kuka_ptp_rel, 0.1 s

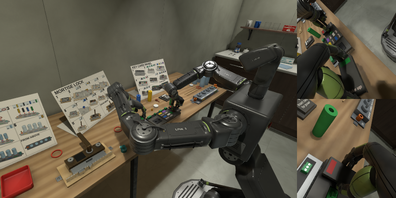R joints 102 8 -119 84 94 -101 162, 477 -106 62, -1 -1 -100, -1 -100 1, 36, tips 15 23 124, 23 74 125, 6 74 125, -10 43 56, -22 41 51. L joints 89 60 -80 81 124 -90 -76, 462 299 163, -1 0 -100, 18 98 0, 84, tips 15 2 125, 24 -97 126, 6 -97 125, -10 -43 56, -22 -42 51. Torso joints 362. Base. Camera -62 779 703, 59 -64 -50, -71 -70 7

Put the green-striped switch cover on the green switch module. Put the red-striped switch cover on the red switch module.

R: PTP_REL {A1 -0.17, A2 0.05, A3 -0.09, A4 0.05, A5 -0.15, A6 0.14, A7 0.08}
R: GRIP(21.3)
L: GRIP(69.0)
